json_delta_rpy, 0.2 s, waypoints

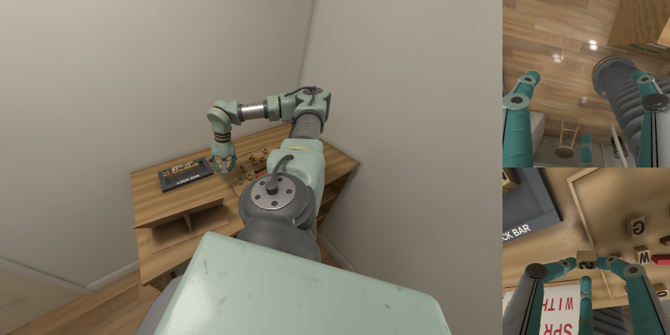R 291 -530 927, 4 10 -99, -100 6 -3, 30, tips 0 -24 147, 21 12 147, -17 10 145. L 423 160 1088, 0 0 -100, 0 -100 0, 142, tips 0 82 147, 71 -41 147, -71 -41 147. Base. Head -74 43. Camera 47 -82 1414, 20 -70 -68, -96 -27 0

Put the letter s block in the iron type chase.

{"right": {"position": {"x": 42.3, "y": -22.6, "z": 1.6}, "rotation": {"roll": -4.3, "pitch": 4.5, "yaw": 31.9}, "grip": 0.10, "thumb": {"thumb_x": 0.0, "thumb_y": 3.3, "thumb_z": -1.0}, "index": {"index_x": -3.0, "index_y": -4.4, "index_z": -1.4}, "middle": {"middle_x": 0.2, "middle_y": -0.2, "middle_z": -0.1}}, "left": {"position": {"x": 0.2, "y": 0.8, "z": -0.1}, "rotation": {"roll": -0.1, "pitch": 0.0, "yaw": 0.0}}, "base": {"forward": 0.3, "left": 0.4, "turn_left": 0.0}}
